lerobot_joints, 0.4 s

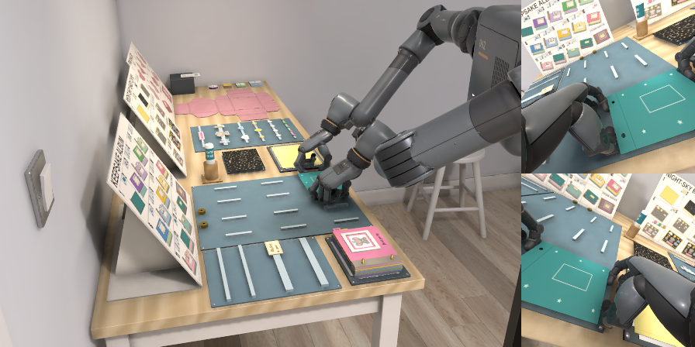R joints 11 89 -58 110 37 -12 59, 467 -370 -1, -5 20 -98, 99 12 -3, 16, tips 17 24 107, 26 69 109, 6 44 74, -13 40 66. L joints 60 0 -97 83 22 -86 136, 428 -204 -2, 5 -22 -97, -93 -38 3, 16, tips 18 -24 107, 26 -68 109, 6 -44 75, -13 -41 67. Torso joints 690. Base. Camera 515 1028 649, 7 -90 -42, -100 -6 -3
{"right_j1.pos": 11.0, "right_j2.pos": 89.5, "right_j3.pos": -57.9, "right_j4.pos": 110.5, "right_j5.pos": 37.1, "right_j6.pos": -11.5, "right_j7.pos": 59.2, "right_grip.pos": 16, "right_thumb_x.pos": 16.9, "right_thumb_y.pos": 24.0, "right_thumb_z.pos": 107.3, "right_index_x.pos": 26.0, "right_index_y.pos": 68.7, "right_index_z.pos": 108.9, "right_middle_x.pos": 5.6, "right_middle_y.pos": 43.8, "right_middle_z.pos": 74.4, "right_ring_x.pos": -13.1, "right_ring_y.pos": 40.3, "right_ring_z.pos": 66.5, "left_j1.pos": 59.5, "left_j2.pos": 0.1, "left_j3.pos": -97.2, "left_j4.pos": 83.2, "left_j5.pos": 22.2, "left_j6.pos": -86.2, "left_j7.pos": 136.4, "left_grip.pos": 17, "left_thumb_x.pos": 17.7, "left_thumb_y.pos": -23.6, "left_thumb_z.pos": 107.3, "left_index_x.pos": 25.9, "left_index_y.pos": -68.2, "left_index_z.pos": 108.5, "left_middle_x.pos": 5.6, "left_middle_y.pos": -43.8, "left_middle_z.pos": 74.9, "left_ring_x.pos": -13.1, "left_ring_y.pos": -40.7, "left_ring_z.pos": 67.2, "t1.pos": 690.5, "forward.pos": 0.0, "left.pos": 0.0, "turn_left.pos": 0.0}

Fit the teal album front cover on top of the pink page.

{"right_j1.pos": 22.9, "right_j2.pos": 94.5, "right_j3.pos": -69.6, "right_j4.pos": 113.3, "right_j5.pos": 52.6, "right_j6.pos": -6.7, "right_j7.pos": 51.6, "right_grip.pos": 17, "right_thumb_x.pos": 17.0, "right_thumb_y.pos": 23.8, "right_thumb_z.pos": 108.1, "right_index_x.pos": 26.2, "right_index_y.pos": 68.8, "right_index_z.pos": 109.0, "right_middle_x.pos": 5.6, "right_middle_y.pos": 43.7, "right_middle_z.pos": 73.7, "right_ring_x.pos": -13.2, "right_ring_y.pos": 40.3, "right_ring_z.pos": 66.6, "left_j1.pos": 59.8, "left_j2.pos": 3.9, "left_j3.pos": -96.8, "left_j4.pos": 89.1, "left_j5.pos": 19.4, "left_j6.pos": -85.1, "left_j7.pos": 140.3, "left_grip.pos": 19, "left_thumb_x.pos": 17.7, "left_thumb_y.pos": -22.6, "left_thumb_z.pos": 108.0, "left_index_x.pos": 25.9, "left_index_y.pos": -70.1, "left_index_z.pos": 110.2, "left_middle_x.pos": 5.6, "left_middle_y.pos": -43.9, "left_middle_z.pos": 75.2, "left_ring_x.pos": -13.1, "left_ring_y.pos": -40.6, "left_ring_z.pos": 67.3, "t1.pos": 690.8, "forward.pos": 0.0, "left.pos": 0.0, "turn_left.pos": 0.0}
